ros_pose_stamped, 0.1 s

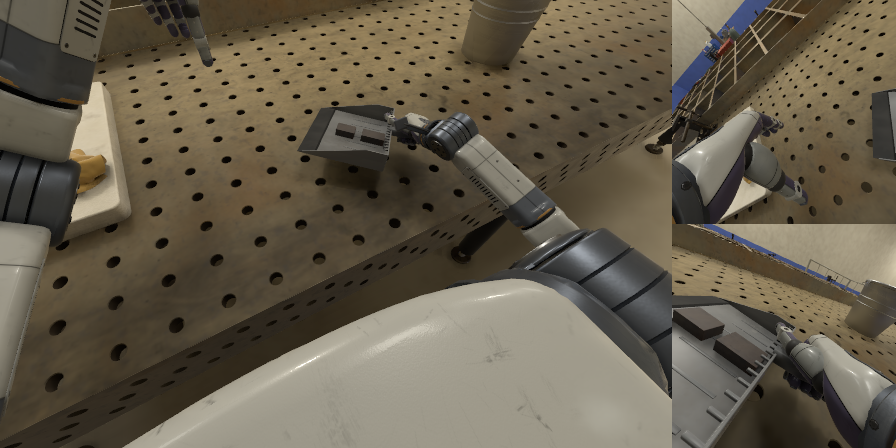R 551 -454 31, 38 13 -92, 82 -51 26, 0, tips 65 96 79, 19 29 74, 5 30 70, -9 28 65, -21 30 61. L 624 -56 333, 0 0 -100, -100 0 0, 96, tips 15 12 123, 21 -106 124, 4 -106 125, -13 -107 122, -28 -104 102. Base. Camera 113 -33 517, 48 -25 -84, -46 -89 0
right_pose: {position: {x: 0.5513, y: -0.4536, z: 0.0311}, orientation: {x: 0.846, y: 0.491, z: 0.202, w: 0.038}}
right_gripper: {position: 0.0000}
right_thumb: {thumb_x: 0.0646, thumb_y: 0.0958, thumb_z: 0.0792}
right_index: {index_x: 0.0195, index_y: 0.0292, index_z: 0.0739}
right_middle: {middle_x: 0.0054, middle_y: 0.0303, middle_z: 0.0702}
right_ring: {ring_x: -0.0087, ring_y: 0.0279, ring_z: 0.0645}
right_little: {little_x: -0.0210, little_y: 0.0298, little_z: 0.0609}
left_pose: {position: {x: 0.6235, y: -0.0561, z: 0.3325}, orientation: {x: 0.707, y: -0.707, z: -0.001, w: 0.000}}
left_gripper: {position: 0.0960}
left_thumb: {thumb_x: 0.0150, thumb_y: 0.0120, thumb_z: 0.1231}
left_index: {index_x: 0.0211, index_y: -0.1056, index_z: 0.1242}
left_middle: {middle_x: 0.0040, middle_y: -0.1062, middle_z: 0.1253}
left_ring: {ring_x: -0.0126, ring_y: -0.1069, ring_z: 0.1215}
left_little: {little_x: -0.0282, little_y: -0.1044, little_z: 0.1022}
base: {forward: 0.0000, left: 0.0000, turn_left: 0.000}

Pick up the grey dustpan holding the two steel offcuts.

right_pose: {position: {x: 0.5505, y: -0.4529, z: 0.0515}, orientation: {x: 0.844, y: 0.487, z: 0.222, w: 0.025}}
right_thumb: {thumb_x: 0.0647, thumb_y: 0.0959, thumb_z: 0.0793}
right_index: {index_x: 0.0191, index_y: 0.0289, index_z: 0.0672}
right_middle: {middle_x: 0.0054, middle_y: 0.0318, middle_z: 0.0633}
right_ring: {ring_x: -0.0091, ring_y: 0.0297, ring_z: 0.0571}
right_little: {little_x: -0.0208, little_y: 0.0311, little_z: 0.0556}
left_pose: {position: {x: 0.6225, y: -0.0555, z: 0.3330}, orientation: {x: 0.707, y: -0.707, z: 0.000, w: 0.000}}
